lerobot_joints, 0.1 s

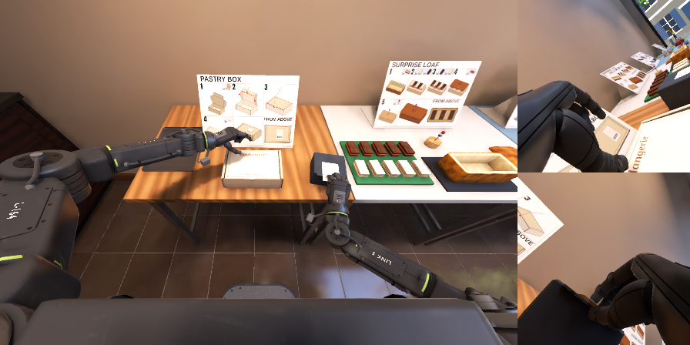R joints 0 50 -47 115 -74 -66 109, 484 -257 79, 86 -19 -47, 46 -10 88, 1, tips 13 32 105, 20 45 106, 5 45 106, -8 34 55, -18 33 50. L joints 76 41 -102 81 11 23 71, 596 53 136, 21 -61 -76, -40 66 -64, 33, tips 13 -8 104, 12 -70 105, 6 -37 62, -9 -34 55, -18 -33 50. Torso joints 743. Base. Head 0 53. Camera 128 0 585, 61 0 -80, 0 -100 0
{"right_j1.pos": 0.4, "right_j2.pos": 49.5, "right_j3.pos": -46.6, "right_j4.pos": 114.6, "right_j5.pos": -73.6, "right_j6.pos": -65.6, "right_j7.pos": 109.1, "right_grip.pos": 1, "right_thumb_x.pos": 12.9, "right_thumb_y.pos": 31.7, "right_thumb_z.pos": 104.9, "right_index_x.pos": 19.8, "right_index_y.pos": 45.3, "right_index_z.pos": 105.6, "right_middle_x.pos": 5.1, "right_middle_y.pos": 44.8, "right_middle_z.pos": 106.1, "right_ring_x.pos": -8.3, "right_ring_y.pos": 34.1, "right_ring_z.pos": 55.2, "right_little_x.pos": -18.3, "right_little_y.pos": 33.4, "right_little_z.pos": 49.6, "left_j1.pos": 76.5, "left_j2.pos": 41.3, "left_j3.pos": -101.6, "left_j4.pos": 81.4, "left_j5.pos": 11.2, "left_j6.pos": 23.3, "left_j7.pos": 70.8, "left_grip.pos": 41, "left_thumb_x.pos": 12.5, "left_thumb_y.pos": -7.9, "left_thumb_z.pos": 104.3, "left_index_x.pos": 12.4, "left_index_y.pos": -70.3, "left_index_z.pos": 105.4, "left_middle_x.pos": 5.6, "left_middle_y.pos": -36.8, "left_middle_z.pos": 61.9, "left_ring_x.pos": -8.6, "left_ring_y.pos": -34.2, "left_ring_z.pos": 55.2, "left_little_x.pos": -18.1, "left_little_y.pos": -32.6, "left_little_z.pos": 49.8, "t1.pos": 743.1, "forward.pos": 0.0, "left.pos": 0.0, "turn_left.pos": 0.0, "pan.pos": 0.0, "tilt.pos": 52.6}

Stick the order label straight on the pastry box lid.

{"right_j1.pos": 0.5, "right_j2.pos": 49.6, "right_j3.pos": -46.5, "right_j4.pos": 114.6, "right_j5.pos": -73.3, "right_j6.pos": -65.4, "right_j7.pos": 109.0, "right_grip.pos": 0, "right_thumb_x.pos": 12.9, "right_thumb_y.pos": 35.6, "right_thumb_z.pos": 102.9, "right_index_x.pos": 19.3, "right_index_y.pos": 43.9, "right_index_z.pos": 104.2, "right_middle_x.pos": 5.1, "right_middle_y.pos": 42.3, "right_middle_z.pos": 104.0, "right_ring_x.pos": -8.3, "right_ring_y.pos": 34.1, "right_ring_z.pos": 55.2, "right_little_x.pos": -18.2, "right_little_y.pos": 33.4, "right_little_z.pos": 49.6, "left_j1.pos": 76.7, "left_j2.pos": 41.0, "left_j3.pos": -101.8, "left_j4.pos": 80.6, "left_j5.pos": 11.2, "left_j6.pos": 23.7, "left_j7.pos": 71.0, "left_grip.pos": 41, "left_thumb_x.pos": 12.4, "left_thumb_y.pos": -7.6, "left_thumb_z.pos": 104.3, "left_index_x.pos": 12.4, "left_index_y.pos": -70.2, "left_index_z.pos": 105.3, "left_middle_x.pos": 5.6, "left_middle_y.pos": -36.7, "left_middle_z.pos": 61.6, "left_ring_x.pos": -8.7, "left_ring_y.pos": -34.2, "left_ring_z.pos": 54.6, "left_little_x.pos": -17.5, "left_little_y.pos": -32.7, "left_little_z.pos": 49.3, "t1.pos": 743.1, "forward.pos": 0.0, "left.pos": 0.0, "turn_left.pos": 0.0, "pan.pos": 0.0, "tilt.pos": 52.6}
